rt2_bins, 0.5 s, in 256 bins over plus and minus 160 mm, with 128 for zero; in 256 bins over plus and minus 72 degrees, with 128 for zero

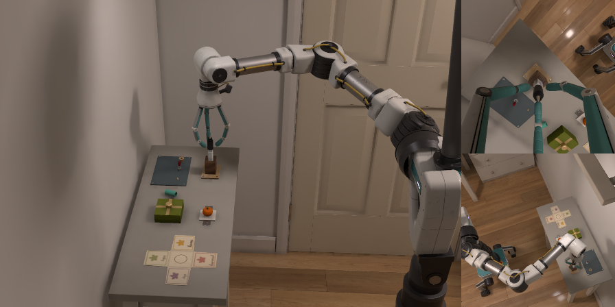R 646 -451 125, 0 1 -100, -23 97 1, 35, tips 0 -24 200, 21 12 199, -21 12 199. Base. Camera 502 1375 1301, 3 -83 -56, -100 -4 0

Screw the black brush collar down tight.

0 128 128 128 127 128 226 203 128 128 128 128 128 128 128 128 128 128 128 128
